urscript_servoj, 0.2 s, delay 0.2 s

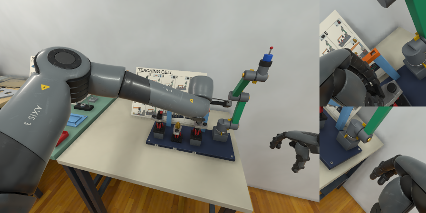R joints 19 65 -11 119 61 -73 21, 574 -298 133, 0 1 -100, 96 29 1, 78, tips 17 0 123, 28 94 125, 6 94 124, -13 40 66. L joints 106 43 -104 96 68 -56 87, 670 2 160, 3 0 -100, -100 0 -3, 17, tips 16 -26 124, 25 -60 124, 6 -59 124, -13 -42 57. Torso joints 538. Base. Head 17 33. Camera 136 25 552, 80 24 -55, 29 -96 0
servoj([0.3388, 1.1424, -0.1977, 2.0753, 1.0584, -1.2717, 0.3748]) # right
rq_move(48) # right
set_thumb([0.017, 0.000, 0.123]) # right
set_index([0.028, 0.094, 0.125]) # right
set_middle([0.006, 0.094, 0.124]) # right
set_ring([-0.013, 0.040, 0.066]) # right
servoj([1.8560, 0.7548, -1.8212, 1.6775, 1.1872, -0.9748, 1.5166]) # left
rq_move(209) # left
set_thumb([0.016, -0.026, 0.124]) # left
set_index([0.025, -0.060, 0.124]) # left
set_middle([0.006, -0.059, 0.124]) # left
set_ring([-0.013, -0.042, 0.057]) # left
set_torso([0.538])
set_base([0.000, 0.000, 0.0000])
set_head([0.2895, 0.5800])

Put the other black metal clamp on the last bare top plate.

servoj([0.3393, 1.1429, -0.1968, 2.0752, 1.0596, -1.2722, 0.3746]) # right
servoj([1.8508, 0.7497, -1.8352, 1.6786, 1.1644, -0.9592, 1.5383]) # left
rq_move(248) # left
set_thumb([0.022, -0.064, 0.107]) # left
set_index([0.023, -0.041, 0.116]) # left
set_middle([0.006, -0.041, 0.115]) # left
set_ring([-0.013, -0.041, 0.057]) # left
set_base([0.000, 0.000, 0.0001])
set_head([0.2871, 0.5819])
